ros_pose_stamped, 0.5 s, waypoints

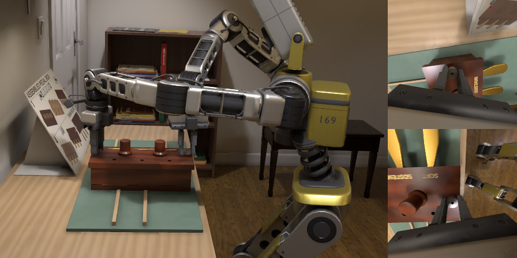R 333 112 117, 0 0 -100, -88 -47 0, 25. L 589 190 117, 0 0 -100, -8 -100 0, 23. Base. Camera 27 1531 614, 19 -94 -28, -98 -21 5
right_pose: {position: {x: 0.3328, y: 0.1123, z: 0.1171}, orientation: {x: -0.857, y: 0.515, z: 0.001, w: 0.000}}
right_gripper: {position: 0.0247}
left_pose: {position: {x: 0.5888, y: 0.1902, z: 0.1173}, orientation: {x: 0.999, y: -0.042, z: 0.002, w: 0.001}}
left_gripper: {position: 0.0230}
base: {forward: 0.0000, left: 0.0000, turn_left: 0.000}

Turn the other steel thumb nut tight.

right_pose: {position: {x: 0.3329, y: 0.1120, z: 0.1163}, orientation: {x: -0.999, y: 0.043, z: 0.001, w: 0.000}}
right_gripper: {position: 0.0347}
left_pose: {position: {x: 0.5888, y: 0.1901, z: 0.1154}, orientation: {x: 0.892, y: 0.451, z: 0.002, w: 0.000}}
left_gripper: {position: 0.0350}
